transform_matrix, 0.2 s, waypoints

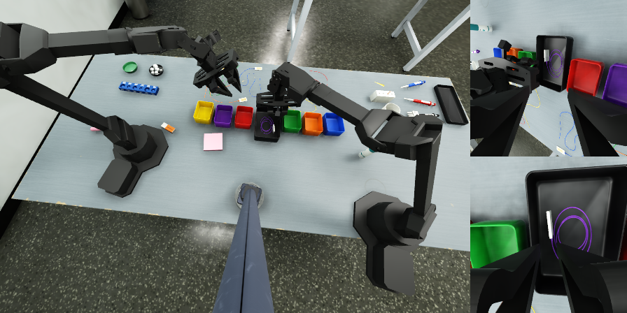R 320 -14 935, 0 -12 -99, -22 97 -12, 16. L 271 139 1076, 16 -59 -79, -15 78 -61, 36. Camera -106 17 1503, 36 11 -93, 30 -95 0
right matrix: -0.974 -0.225 0.000 0.320 -0.223 0.967 -0.120 -0.014 0.027 -0.117 -0.993 0.935; gripper: 0.016
left matrix: -0.976 -0.152 0.155 0.271 -0.215 0.776 -0.592 0.139 -0.030 -0.612 -0.791 1.076; gripper: 0.036

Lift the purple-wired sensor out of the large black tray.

right matrix: -0.974 -0.225 0.001 0.320 -0.224 0.967 -0.123 -0.014 0.027 -0.120 -0.992 0.919
left matrix: -0.965 -0.164 0.203 0.257 -0.260 0.680 -0.685 0.118 -0.026 -0.715 -0.699 1.068
